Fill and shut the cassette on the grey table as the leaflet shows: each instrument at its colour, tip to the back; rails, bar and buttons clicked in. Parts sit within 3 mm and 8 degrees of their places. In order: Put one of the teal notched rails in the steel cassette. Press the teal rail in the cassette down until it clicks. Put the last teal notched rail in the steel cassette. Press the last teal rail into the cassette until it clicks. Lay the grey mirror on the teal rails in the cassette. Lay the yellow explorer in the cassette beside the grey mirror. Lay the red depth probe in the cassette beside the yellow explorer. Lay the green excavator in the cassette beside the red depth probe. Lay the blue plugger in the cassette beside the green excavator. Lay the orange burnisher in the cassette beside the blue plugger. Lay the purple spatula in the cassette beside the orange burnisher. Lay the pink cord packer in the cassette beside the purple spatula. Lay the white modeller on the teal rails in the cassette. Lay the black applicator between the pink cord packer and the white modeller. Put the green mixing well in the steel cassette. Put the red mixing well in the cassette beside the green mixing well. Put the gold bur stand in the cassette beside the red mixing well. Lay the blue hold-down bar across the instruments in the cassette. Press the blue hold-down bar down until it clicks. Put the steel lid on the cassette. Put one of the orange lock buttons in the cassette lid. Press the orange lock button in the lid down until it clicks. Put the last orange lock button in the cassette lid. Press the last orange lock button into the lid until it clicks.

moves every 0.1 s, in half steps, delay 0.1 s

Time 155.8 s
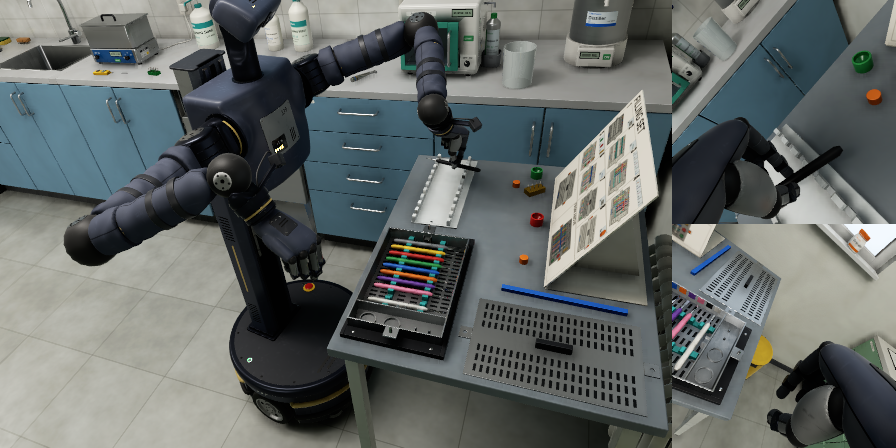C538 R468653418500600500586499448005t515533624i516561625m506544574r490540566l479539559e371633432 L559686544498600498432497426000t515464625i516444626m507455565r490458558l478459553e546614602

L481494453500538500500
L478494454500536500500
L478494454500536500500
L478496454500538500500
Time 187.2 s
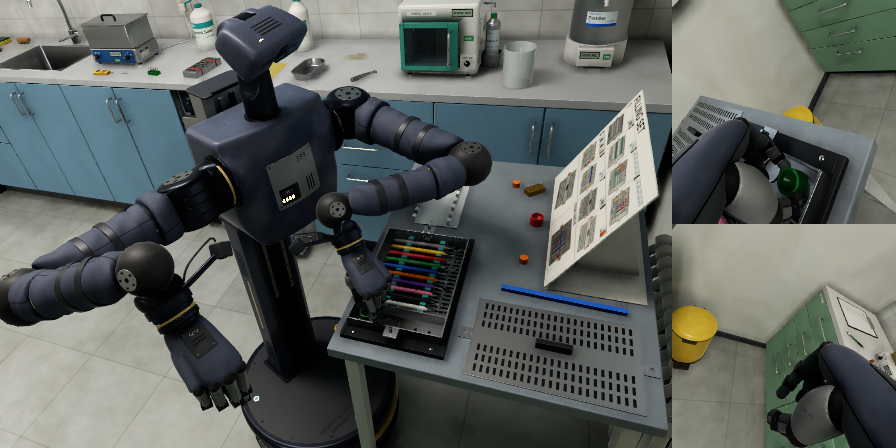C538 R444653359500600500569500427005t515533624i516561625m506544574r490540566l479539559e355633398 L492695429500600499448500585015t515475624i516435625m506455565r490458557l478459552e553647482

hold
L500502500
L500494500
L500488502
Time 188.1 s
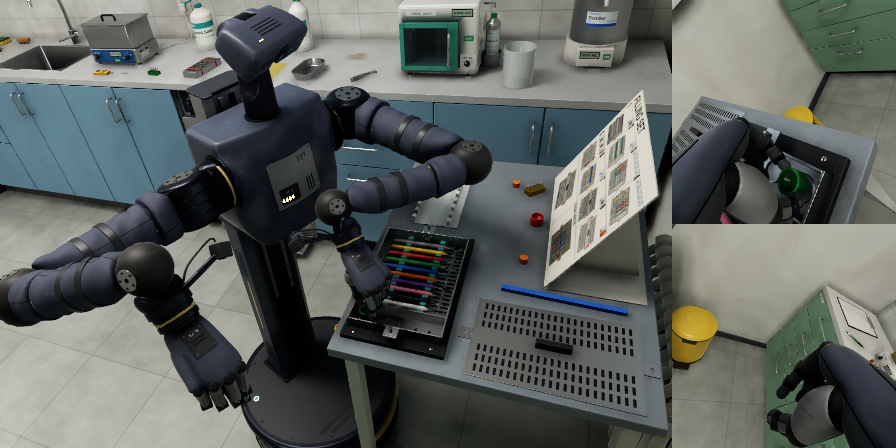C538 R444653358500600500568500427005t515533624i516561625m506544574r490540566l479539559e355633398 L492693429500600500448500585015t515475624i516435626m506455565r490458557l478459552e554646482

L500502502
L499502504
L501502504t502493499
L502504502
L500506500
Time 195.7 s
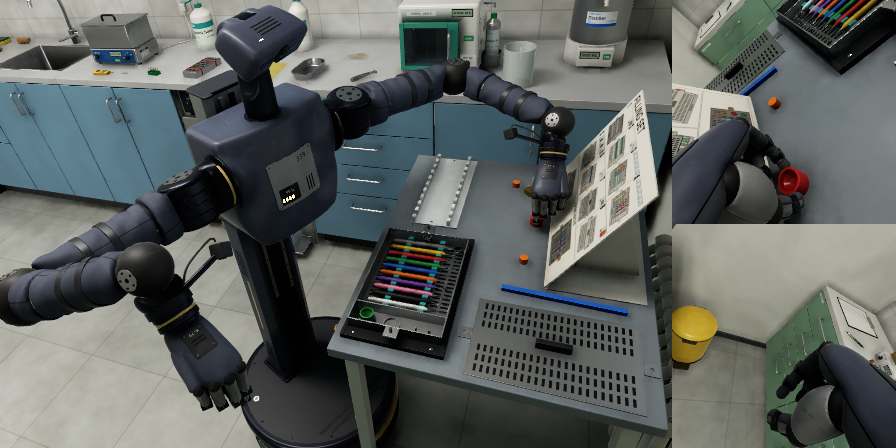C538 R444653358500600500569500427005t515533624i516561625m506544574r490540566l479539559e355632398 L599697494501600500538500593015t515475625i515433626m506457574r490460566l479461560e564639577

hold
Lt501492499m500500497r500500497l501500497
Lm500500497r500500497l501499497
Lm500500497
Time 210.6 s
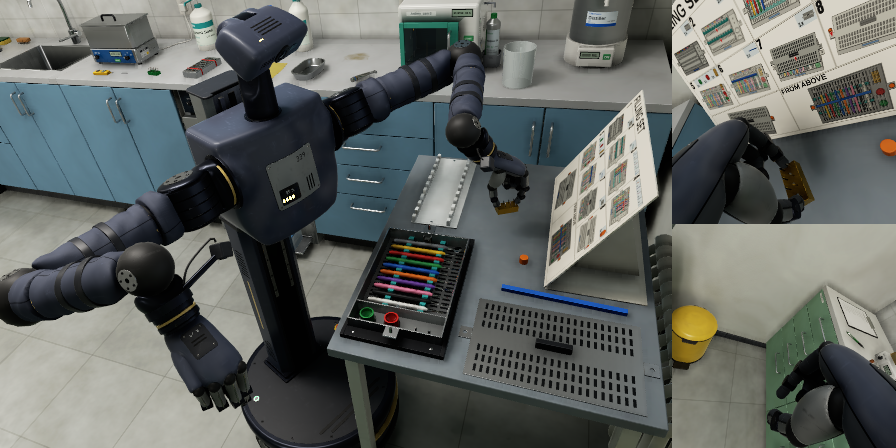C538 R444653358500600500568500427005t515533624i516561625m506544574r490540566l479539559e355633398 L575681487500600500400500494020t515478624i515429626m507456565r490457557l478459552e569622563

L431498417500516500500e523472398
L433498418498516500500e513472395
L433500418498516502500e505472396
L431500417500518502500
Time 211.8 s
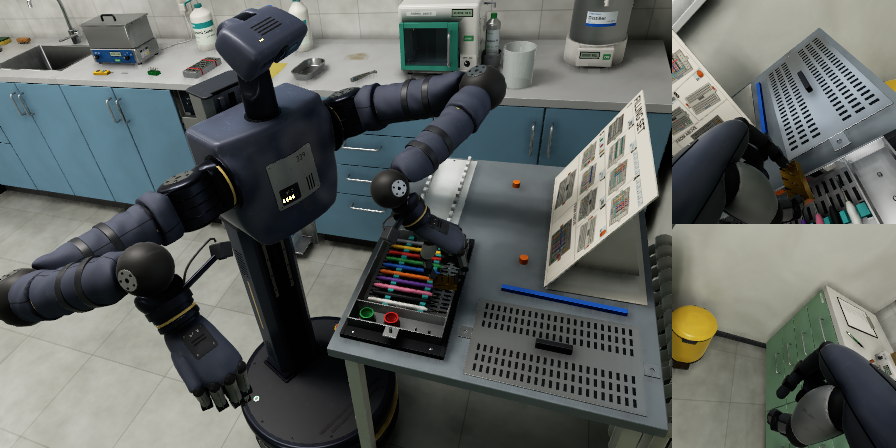C538 R444653358500600500568500427005t515533624i516561625m506544574r490540566l479539559e355633398 L531682434500600500405500530020t515478624i515429626m507456565r490457557l478459552e563613500

L445508433498512500500
L453510445498508502500
L469516461
L485526480
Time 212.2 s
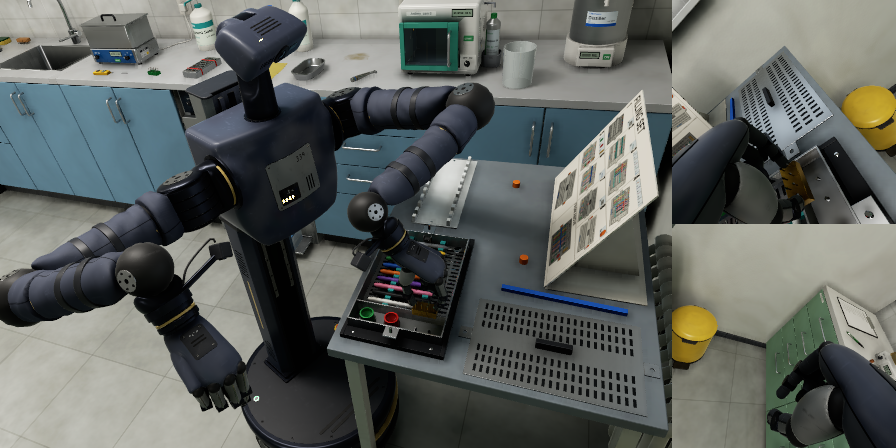C538 R444653358500600500568500427005t515533624i516561625m506544574r490540566l479539559e355632398 L519685419500600500407500537020t515478624i515429626m507456565r490457557l478459552e552616483

L493530493
L498528500
L500520500
L500508500
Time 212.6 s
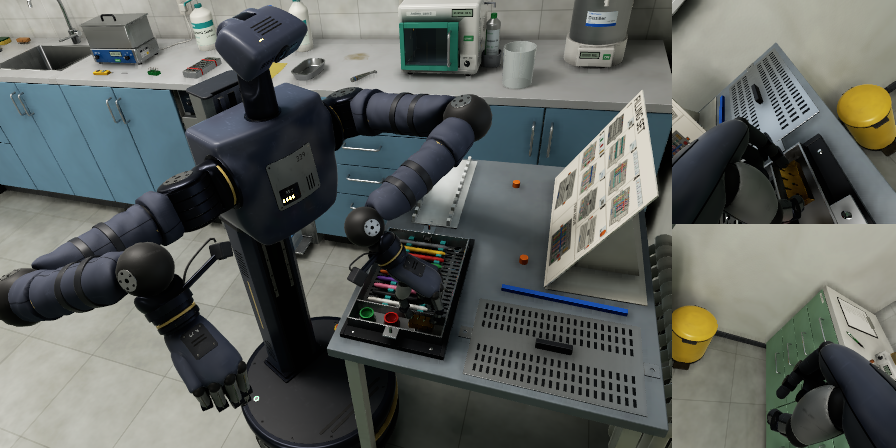C538 R444653358500600500569500427005t515533624i516561625m506544574r490540566l479539559e355632398 L518691418500600500407500537020t515478624i515429626m507456565r490457557l478459552e551620481

hold
L500500502500502500500
hold
hold
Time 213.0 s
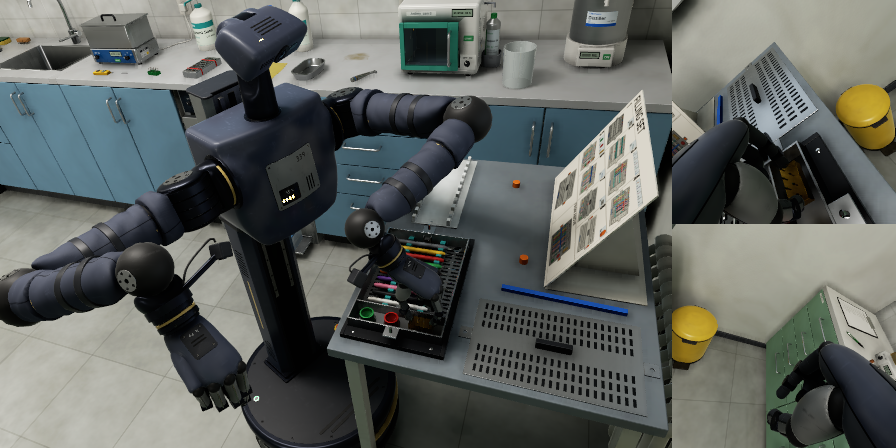C538 R444653358500600500569500427005t515533624i516561625m506544574r490540566l479539559e355632398 L518691418500600500408500538020t515478624i515429626m507456565r490457557l478459552e552620481

L502502500
L502506502500498500500
L500508502
L500506500
L500506500
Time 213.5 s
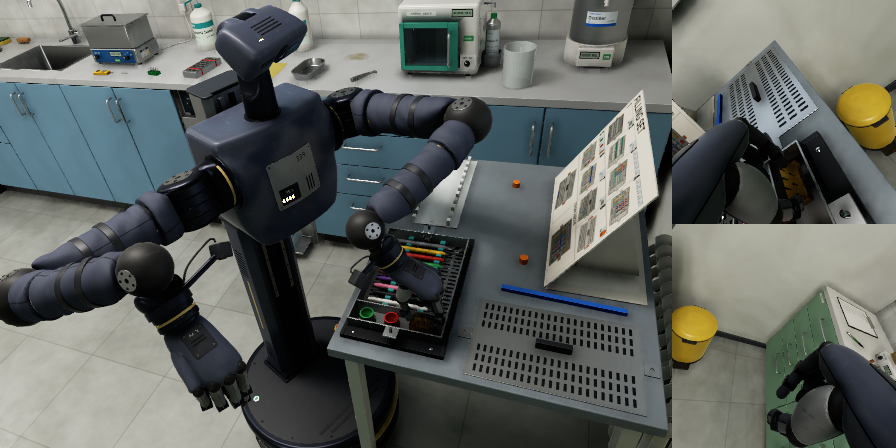C538 R444653358500600500568500427005t515533624i516561625m506544574r490540566l479539559e355632398 L518692419500600500407500537020t515478624i515429626m507456565r490457557l478459552e552621481

L500506500
L500508500
L500508502
L500506502
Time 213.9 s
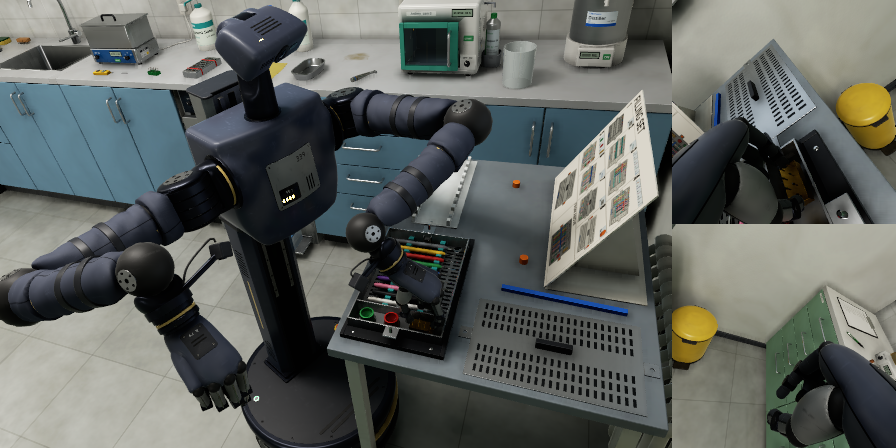C538 R444653358500600500568500427005t515533624i516561625m506544574r490540566l479539559e355632398 L518694418500600500407500537020t515478624i515429626m507456565r490457557l478459552e552622481

hold
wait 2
Lt501496499i501504499
Lt500499500i500501500
Lt500502500i500498500
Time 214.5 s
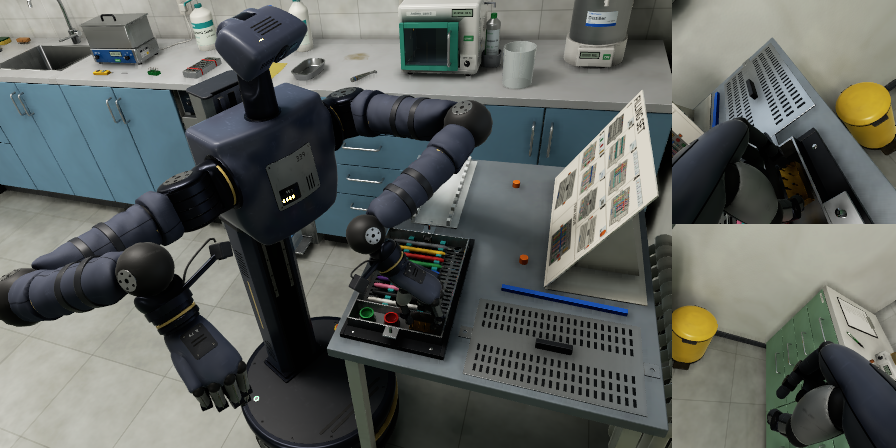C538 R444653358500600500568500427005t515533624i516561625m506544574r490540566l479539559e355632398 L518695419500600500407500537021t515478624i515429626m507456565r490457557l478459552e552622480

Lt500503500i500497500
Lt500504500i500496500
Lt500504500i500495500m500500502r500501502l500500502
Lt500502500i500497500m500501506r500502503
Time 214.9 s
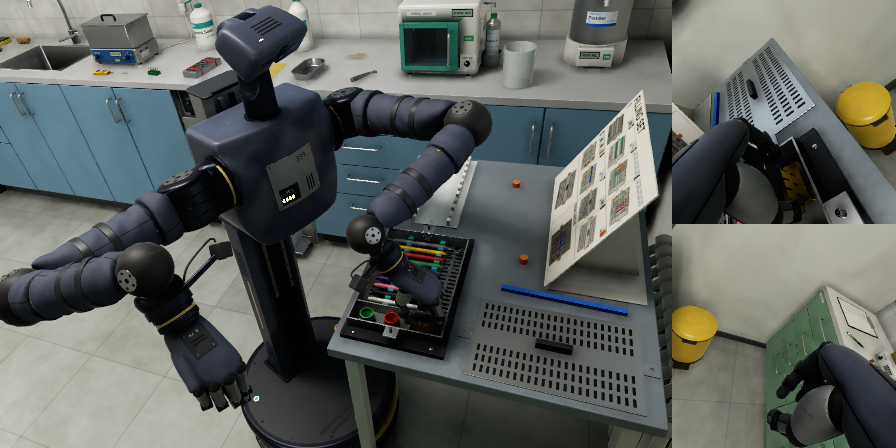C538 R444653358500600500569500427005t515533624i516561625m506544574r490540566l479539559e355632398 L518695419500600500407500537026t515482624i515425626m507456565r490457557l478459552e552622480

Lm500500506r500503504l501502505
Lm500500506r500503504
Li500501500m500500504r500502503l500500503
Lm500500503r500500502l500500502
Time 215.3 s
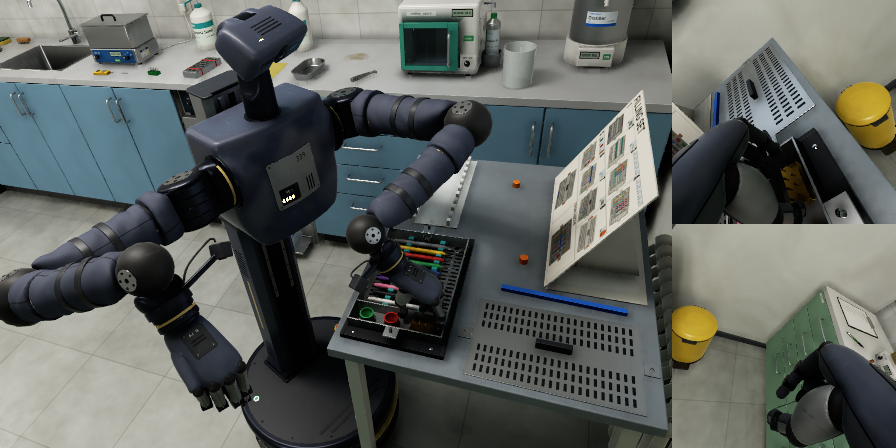C538 R444653358500600500569500427005t515533624i516561625m506544574r490540566l479539559e355632398 L518695419500600500407500537028t515483624i515423626m507456571r490460561l479461556e552622480

Lr500500502l500500502
hold
L500492500m500500501r500500502e496488499
L500478500r500499501l500500501
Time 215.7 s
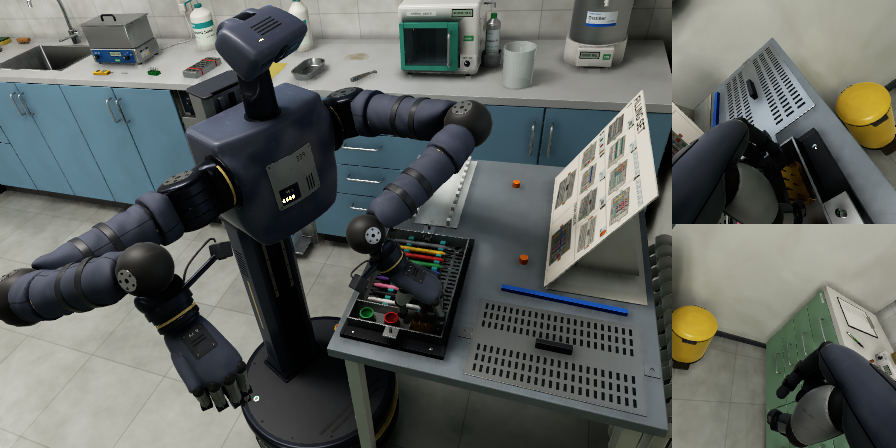C538 R444653358500600500568500427005t515533624i516561625m506544574r490540566l479539559e355632398 L518694419500600500407500537028t515483624i515424626m507456574r490461564l479461559e552622480

L506468503500498500500t500491500i500510500r500499502
L517464507500492500500t501497500i501504500
L529470508500484500500t501493499i501508499m500500498r500499499l500500498
L539478510500474500500t500496500i500506500m499500500r500499500l501500500
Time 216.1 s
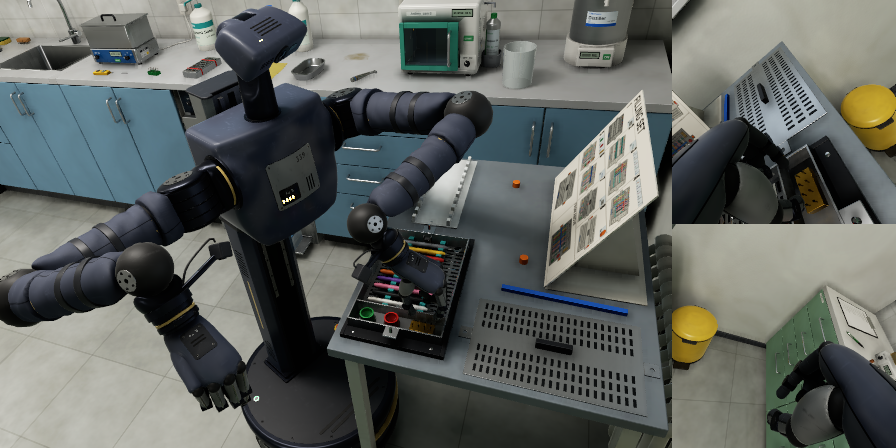C538 R444653358500600500569500427005t515533624i516561625m506544574r490540566l479539559e355633398 L522687420500600500405500531020t515478624i515430626m507456574r490460566l479461559e553618483

L545484513500468500500
L546488515500466498500m500500501l500500501
L546492515500464498500t500496500
L546494515500462500500t500496499i500504498e507496509
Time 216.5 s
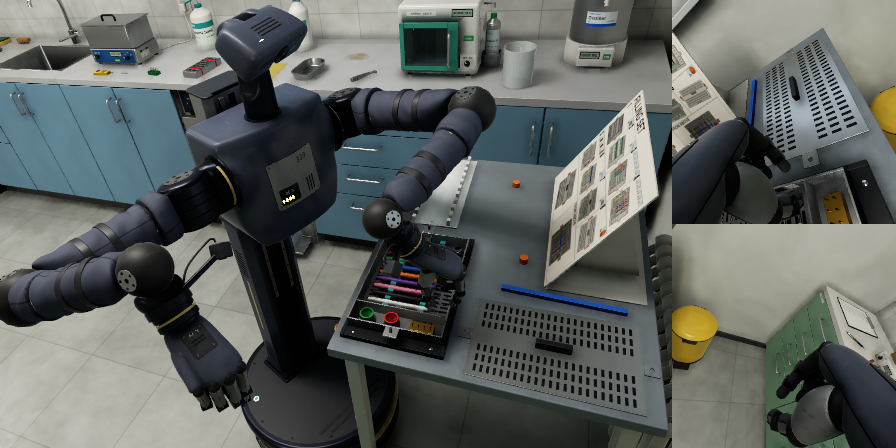C538 R444653358500600500569500427005t515533624i516561625m506544574r490540566l479539559e355633398 L532684423500600500400500506013t515474624i515435626m506456574r491459566l479461560e555618486

L549494513500464500500t500497500i500500499
L551494513500464500500i500499500
L548498515500464500500e501482508
L548498515502464500500e491462505
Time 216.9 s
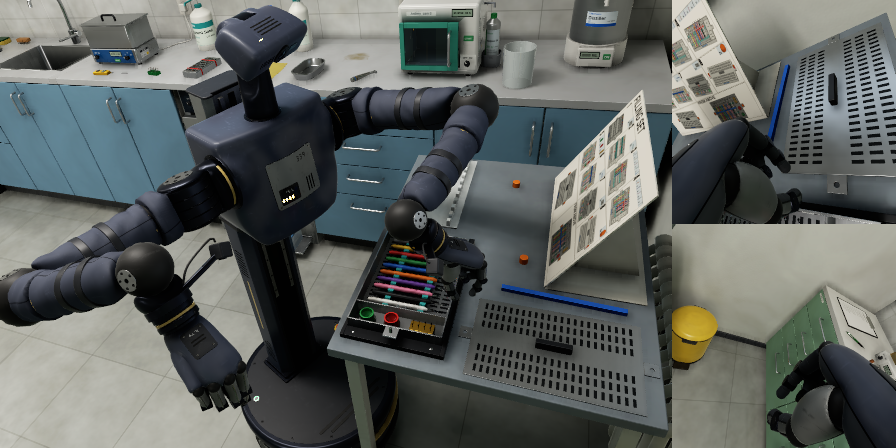C538 R444653358500600500568500427005t515533624i516561625m506544574r490540566l479539559e355632398 L543683426500600500402500478010t515471624i515436625m506456574r491459566l478461560e556616488

L548496515500464500500e492468503
L547498513500464498500
L548498515500464498500e502498502
L550502515500464500500e498490502
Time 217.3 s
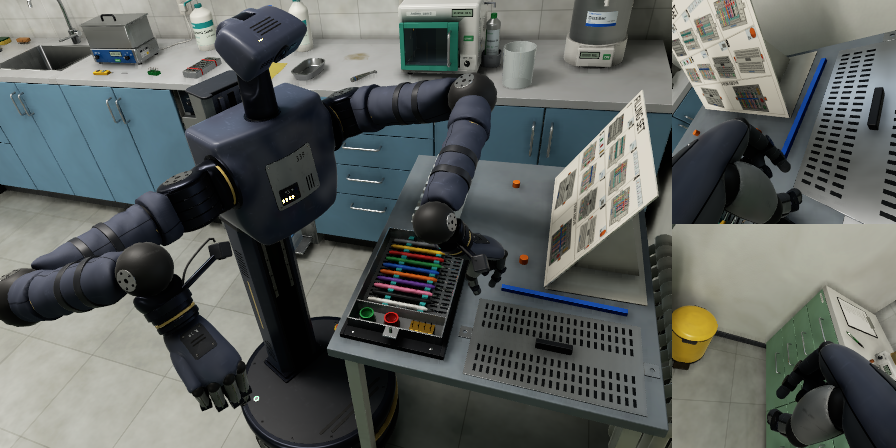C538 R444653358500600500568500427005t515533624i516561625m506544574r490540566l479539559e355632398 L553683429500600500412500452010t515471624i515435626m506456574r491459566l478461560e556612489

L551500513500464500500e500494502
L548500515500464500500e504508501
L548502515500464500500
L548506515500464500500
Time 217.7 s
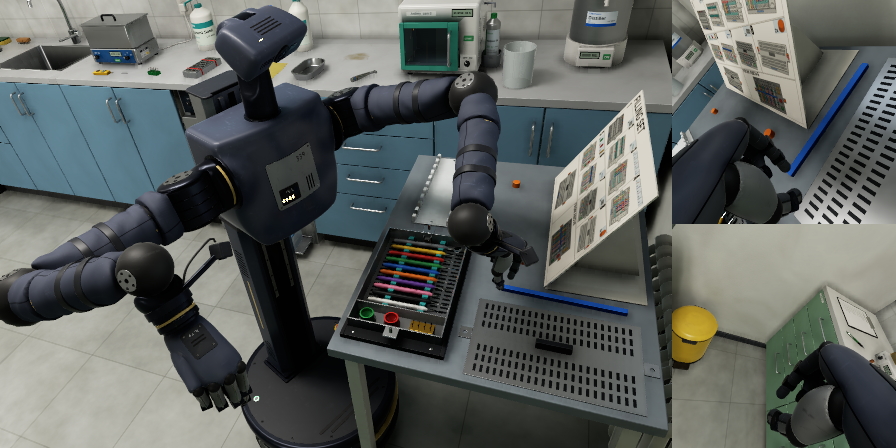C538 R444653358500600500568500427005t515533624i516561625m506544574r490540566l479539559e355633398 L564683432500600500429500429010t515471624i515435626m506456574r491459566l478461560e556613490

L548506515500464500500
L546506515500466500500
L541508512500470500500
L537508511500476498500
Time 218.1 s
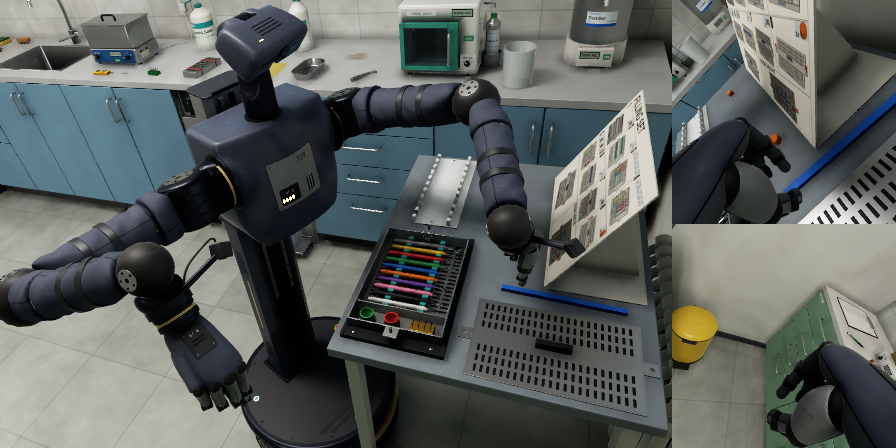C538 R444653358500600500569500427005t515533624i516561625m506544574r490540566l479539559e355633398 L574685435500600500448500415010t515471624i515435626m506456574r491459566l478461560e558616490

L531510509500482498500
L525514508500490500500
L516512504500496500500
hold
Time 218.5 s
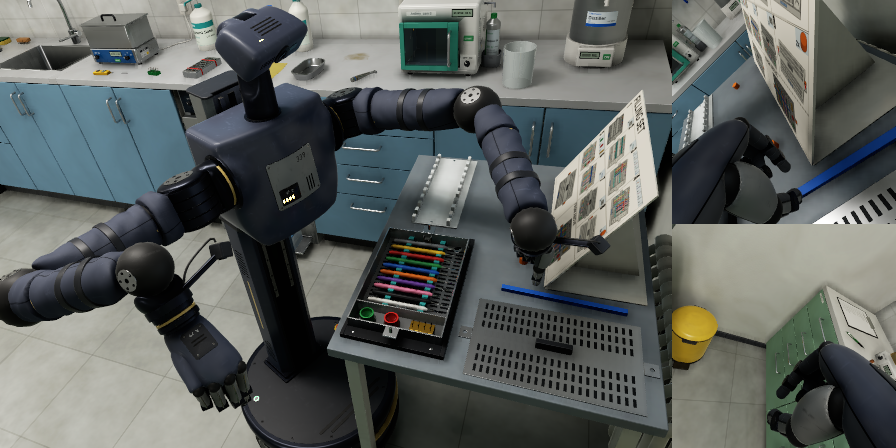C538 R444653358500600500569500427005t515533624i516561625m506544574r490540566l479539559e355633398 L580687436500600500458500409010t515471624i515435626m506456574r491459566l478461560e558620489

hold
L500500500500500500500
L500500500
hold
L498508502
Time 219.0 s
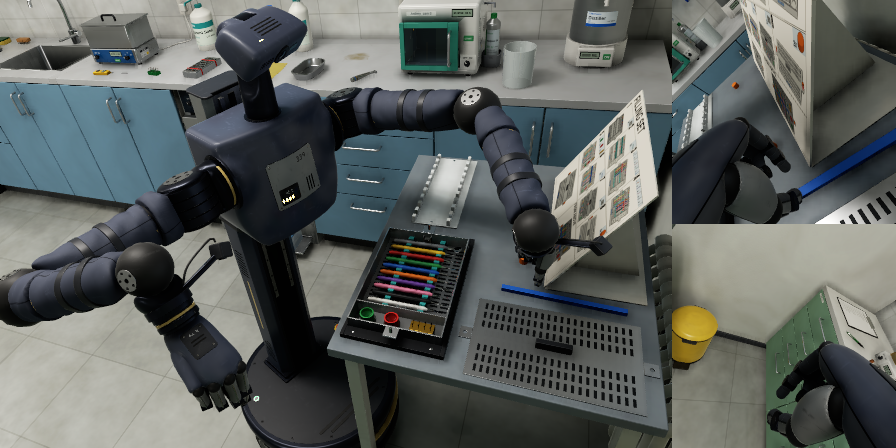C538 R444653358500600500568500427005t515533624i516561625m506544574r490540566l479539559e355633398 L580688436500600500458500409010t515471624i515435626m506456574r491459566l478461560e558620489

L498520502
L498530502e499508496
L498534502
L498534502
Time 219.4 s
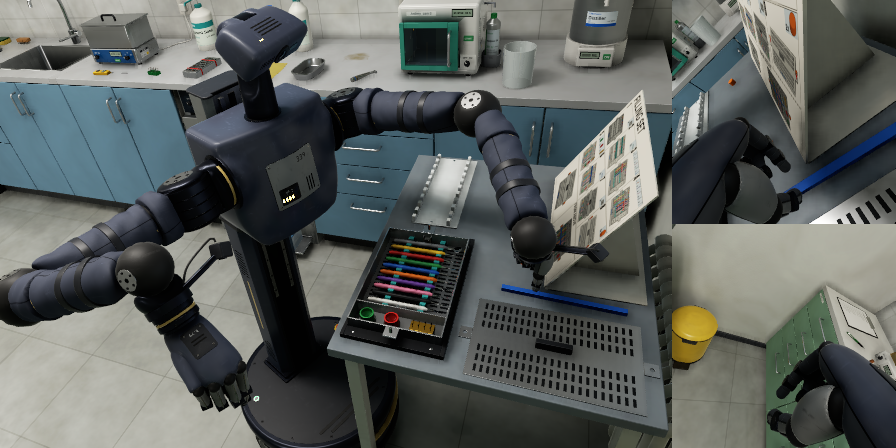C538 R444653358500600500569500427005t515533624i516561625m506544574r490540566l479539559e355633398 L580692437500600500458500409010t515471624i515435626m506456574r491459566l478461560e558622489

L500530502
L500524500
L500520500
L500514500
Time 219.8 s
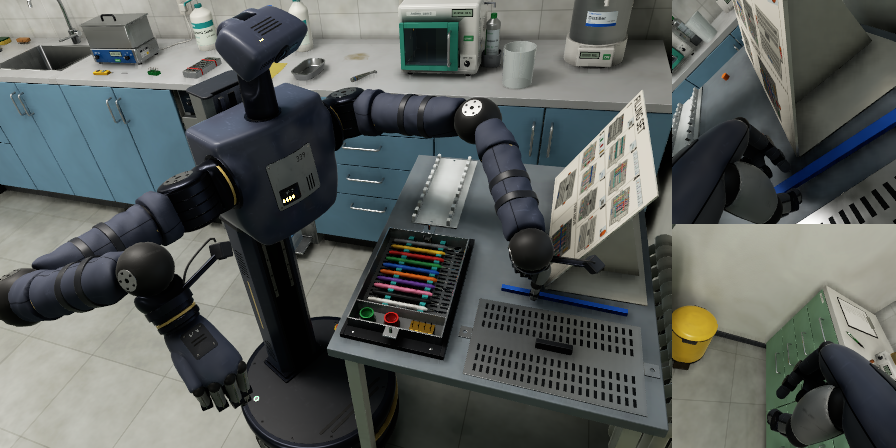C538 R444653358500600500569500427005t515533624i516561625m506544574r490540566l479539559e355633398 L580699437500600500458500409010t515471624i515435626m506456574r491459566l478461560e558626488

hold
hold
Lt500496500i500505500
Lt500495500
Lt500495500i501506500
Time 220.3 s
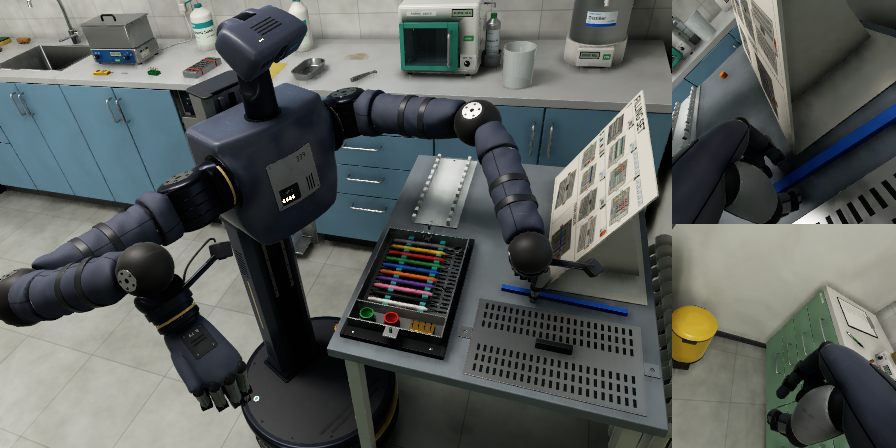C538 R444653358500600500568500427005t515533624i516561625m506544574r490540566l479539559e355633398 L580700437500600500458500409008t515470624i515437626m506456574r491459566l478461560e558626488

Lt500495500i501506500
Lt500495500i501506500
Lt500499499i500502499
Lt500495498i501506497m500500499r500500499l500500499
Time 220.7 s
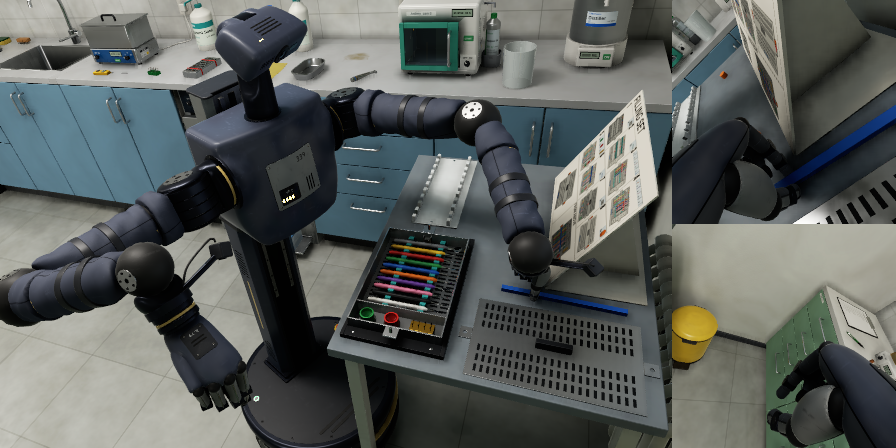C538 R444653358500600500568500427005t515533624i516561625m506544574r490540566l479539559e355633398 L580700437500600500458500409002t515466625i516441626m506456574r491459566l478461560e558626488

Li501506497m500500497r499500497l501500497
Lt501493498i501506498
Lm500500497r500500497
Lm500500497r500500497l500500498
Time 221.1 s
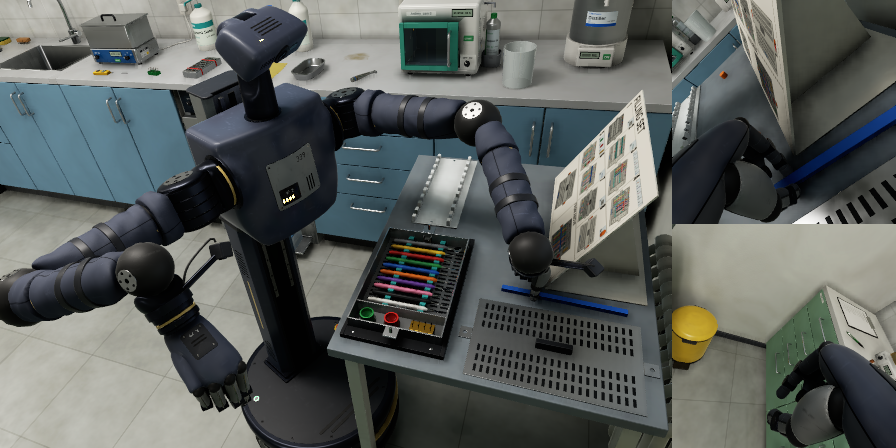C538 R444653358500600500568500427005t515533624i516561625m506544574r490540566l479539559e355633398 L580700437500600500458500409001t515466624i516442625m507456572r490459563l479461557e558626488

Lm500500497l500500498
hold
L500500502m500500497r500499498l500499498
L495500503
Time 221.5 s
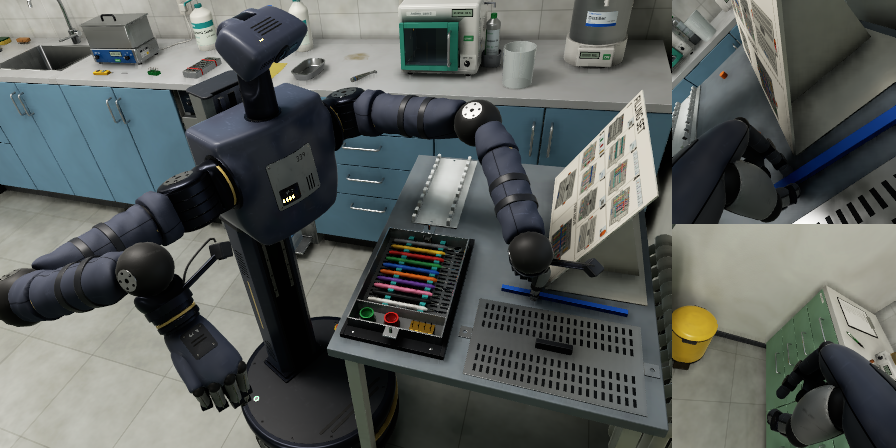C538 R444653358500600500569500427005t515533624i516561625m506544574r490540566l479539559e355633398 L580700437500600500458500409001t515465624i516442625m507456569r490460561l479461555e558626488

L489500506
L478500509
L470500514
L465500515
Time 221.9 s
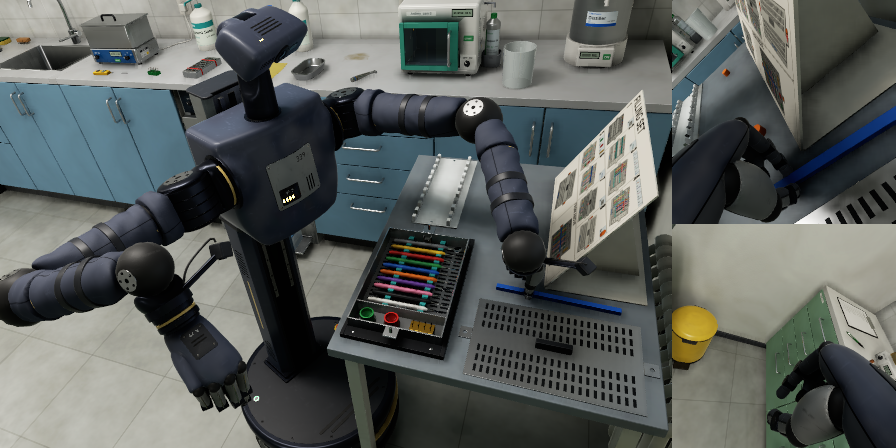C538 R444653358500600500569500427005t515533624i516561625m506544574r490540566l479539559e355633398 L576700438500600500458500409001t515465624i516442625m507456567r490459559l478460554e559626489

L467500515
L472500514
L478500511
L485500508
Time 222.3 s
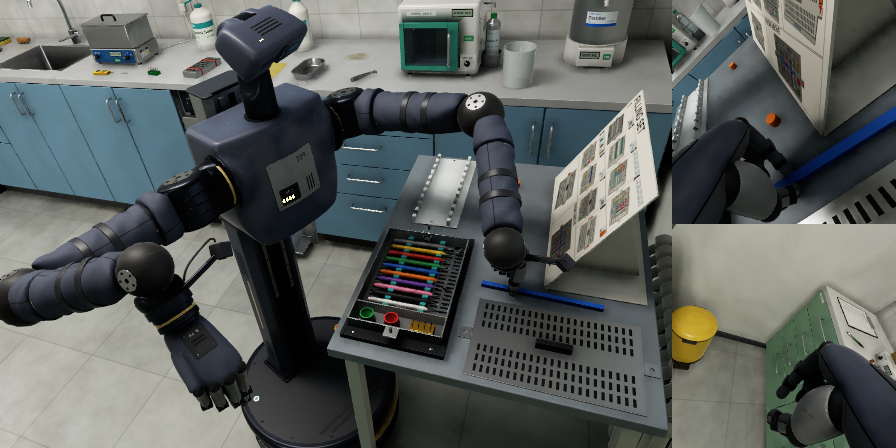C538 R444653358500600500569500427005t515533624i516561625m506544574r490540566l479539559e355633398 L569700442500600500458500409001t515465624i516442625m507456567r490459559l478460554e561624492

Lt500495499i500505499
L498500502t500498500i500502500
Lt500501500i500499500
Lt500502500i500498500
Lt500503500i500496500
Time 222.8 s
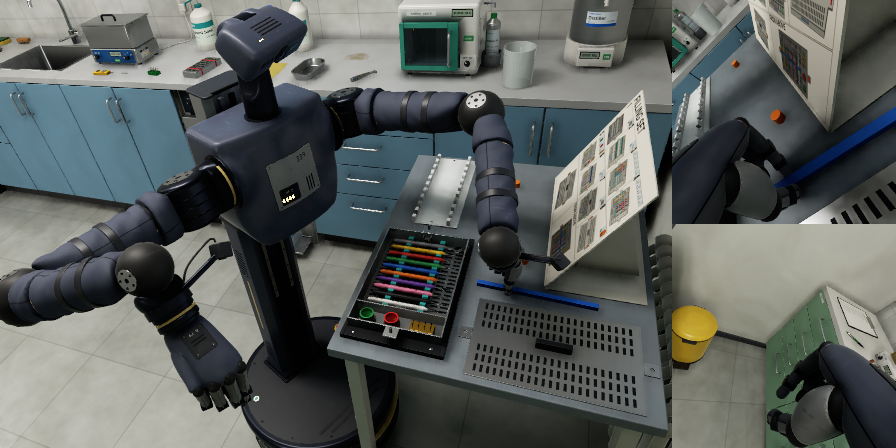C538 R444653358500600500569500427005t515533624i516561625m506544574r490540566l479539559e355633398 L568700442500600500458500409002t515466625i516442626m507456566r490459559l478460554e561624492

L500500500t500504500i499495500
Lt500504500i499493500m500501503r500500502l500500502
Li499493500m500500505r500501505l500500503
Lt500502500i500497500m500500505l500500503
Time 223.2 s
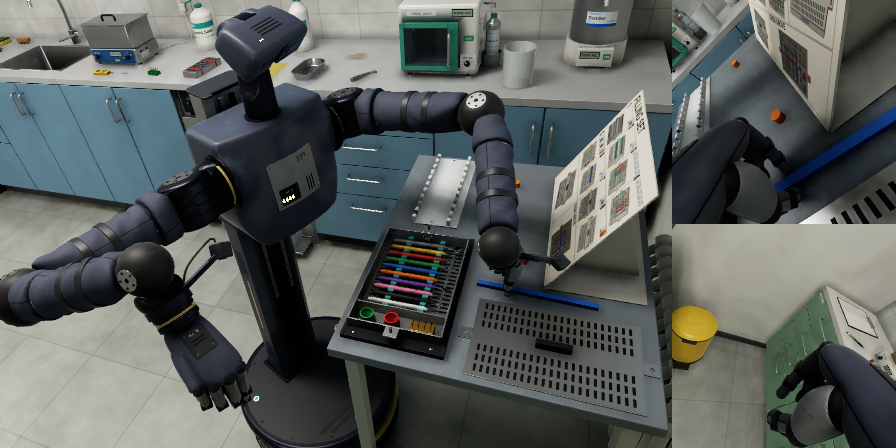C538 R444653358500600500569500427005t515533624i516561625m506544574r490540566l479539559e355633398 L568700442500600500458500409009t515471624i515436626m507457568r490459560l478460555e561624492

Lm500500505r500501504l500500502
Lm500500502l500500502
Lm499500502r500500502
hold
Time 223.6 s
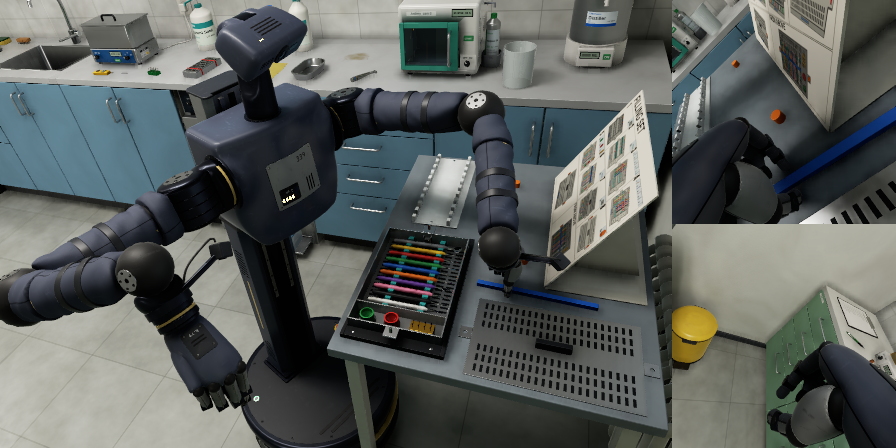C538 R444653358500600500569500427005t515533624i516561625m506544574r490540566l479539559e355633398 L568700442500600500458500409012t515472624i515434626m507457573r490460565l478460558e561624492

hold
L513500494m500500501l501501501e495496493
L526500488
L530500486
L528500488
